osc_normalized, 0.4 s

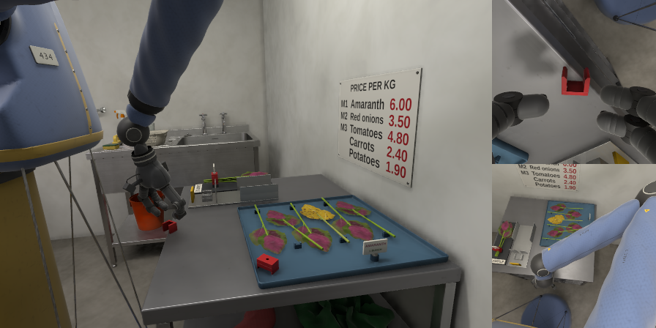R 402 -35 53, 17 22 -96, -77 64 1, 49, tips 0 -37 160, 15 35 161, -15 35 161. Base. Camera 614 -782 368, 3 97 -23, 100 -4 -6

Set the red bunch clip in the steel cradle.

[-0.004, -0.005, -0.078, 0.000, -0.018, 0.000, 0.35, 0.000, 0.000, 0.000, 0.000, 0.000, 0.000, 0.000, 0.000, 0.000, 0.000, 0.000, 0.000]
